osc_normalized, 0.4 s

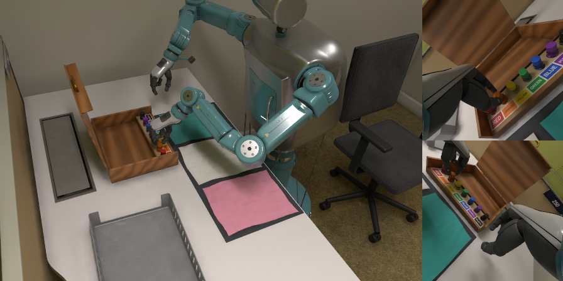R 477 -258 122, 0 0 -100, 98 22 0, 21, tips 15 22 124, 15 72 125, 7 44 74. L 571 -5 72, 8 -1 -100, -99 8 -8, 6, tips 16 -32 124, 15 -61 125, 7 -45 62. Base. Camera 865 978 955, -35 -68 -65, -91 42 5

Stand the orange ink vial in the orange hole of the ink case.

[0.000, 0.000, 0.000, 0.000, 0.000, 0.000, 0.55, 0.000, 0.000, 0.000, 0.000, 0.000, 0.000, 0.000, 0.000, 0.000, 0.001, 0.001, -0.048, 0.000, 0.000, 0.000, 1.00, 0.000, 0.000, 0.000, 0.000, 0.000, 0.000, 0.000, 0.000, 0.000, 0.000, 0.000, 0.000]
